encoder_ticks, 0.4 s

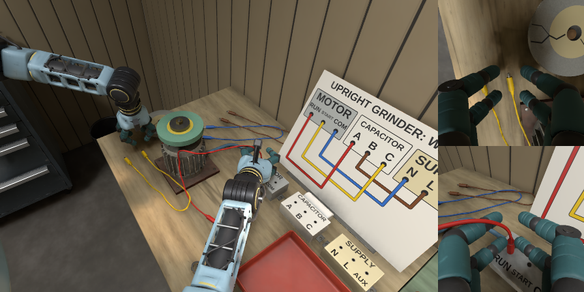R joints 29 7 -39 65 14 -18 97, 667 -8 887, 81 44 -38, 49 -87 3, 18, tips 19 -18 130, 19 16 130, -19 12 130, -19 -12 130. L joints 58 58 -80 104 57 -86 -146, 454 311 877, 7 25 -97, 97 -26 0, 23, tips 19 19 131, 19 -21 131, -19 -20 131, -19 20 131. Torso joints 763. Base. Camera 247 -320 1453, 45 53 -72, 75 -66 -2
2379,2128,1605,2793,2213,1841,3157,18,19,-18,130,19,16,130,-19,12,130,-19,-12,130,2707,2706,1142,3234,2692,1071,384,23,19,19,131,19,-21,131,-19,-20,131,-19,20,131,763,0,0,2048

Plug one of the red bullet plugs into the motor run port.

2300,2173,1630,2922,2192,1802,3162,21,19,-19,131,19,19,131,-19,20,131,-19,-20,131,2663,2666,1135,3158,2669,1100,491,18,19,17,131,19,-17,131,-19,-17,131,-19,17,131,763,0,0,2048
